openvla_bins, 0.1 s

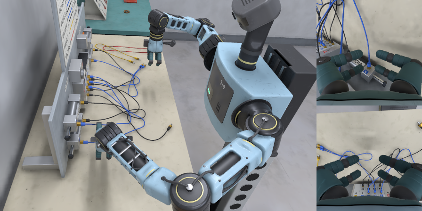R -25 -197 1230, -11 75 65, 10 66 -75, 36, tips 19 -26 111, 19 26 110, -19 26 110, -19 -26 110. L -211 136 979, -29 20 94, 3 98 -20, 23, tips 19 20 109, 19 -20 109, -19 -20 109, -19 20 109. Base. Camera 842, 11 -75 -65

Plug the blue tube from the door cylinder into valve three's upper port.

128 128 128 128 128 128 82 128 128 128 128 128 128 128 128 128 128 128 128 126 128 129 128 128 128 53 128 128 128 128 128 128 128 128 128 128 128 128 128 128 128
